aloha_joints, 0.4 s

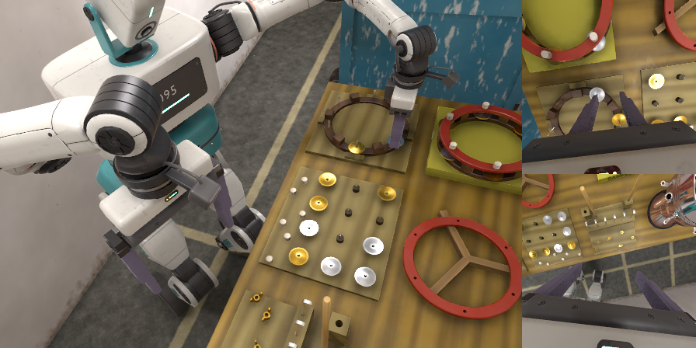R joints 140 29 -118 76 -49 101 -140, 470 -200 318, 0 0 -100, 0 -100 0, 128. L joints 115 64 -117 92 -79 85 -133, 474 402 80, 1 0 -100, 37 -93 0, 51. Torso joints 244. Base. Camera 782 -298 820, -50 41 -76, 72 69 -11
[2.008, 1.110, -2.041, 1.598, -1.386, 1.488, -2.327, 0.39, 2.439, 0.512, -2.052, 1.333, -0.862, 1.760, -2.436, 1.00, 0.244, 0.000, 0.000, 0.000]

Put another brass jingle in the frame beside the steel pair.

[1.941, 0.869, -2.044, 1.521, -1.326, 1.399, -2.187, 0.43, 2.438, 0.513, -2.052, 1.334, -0.863, 1.759, -2.436, 1.00, 0.245, 0.000, 0.000, 0.000]
